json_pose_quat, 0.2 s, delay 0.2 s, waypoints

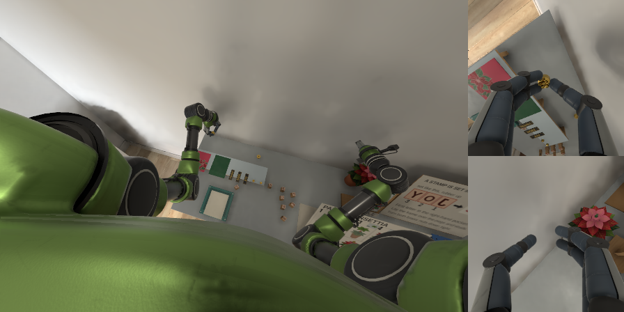R 580 -460 311, 65 -31 -70, -63 -73 -26, 29, tips 0 -24 146, 12 22 147, -12 23 147. L 571 295 161, 0 0 -100, 82 -58 0, 9, tips 0 13 144, 12 -13 146, -12 -13 146. Base. Camera 92 17 953, 41 13 -90, 29 -96 0
{"right": {"position": [0.580, -0.460, 0.311], "rotation": [0.013, 0.845, -0.366, 0.389], "gripper": 0.029, "thumb": [0.000, -0.024, 0.146], "index": [0.012, 0.022, 0.147], "middle": [-0.012, 0.023, 0.147]}, "left": {"position": [0.571, 0.295, 0.161], "rotation": [0.002, -0.888, -0.461, -0.001], "gripper": 0.009, "thumb": [0.000, 0.013, 0.144], "index": [0.012, -0.013, 0.146], "middle": [-0.012, -0.013, 0.146]}, "base": [0.000, 0.000, 0.000]}

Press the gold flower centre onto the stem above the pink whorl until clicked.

{"right": {"position": [0.580, -0.459, 0.312], "rotation": [0.015, 0.847, -0.366, 0.384], "thumb": [0.000, -0.024, 0.145], "index": [0.012, 0.023, 0.147]}, "left": {"gripper": 0.000, "thumb": [0.000, 0.007, 0.142], "index": [0.012, -0.008, 0.144], "middle": [-0.012, -0.008, 0.144]}, "base": [-0.001, -0.003, 0.000]}
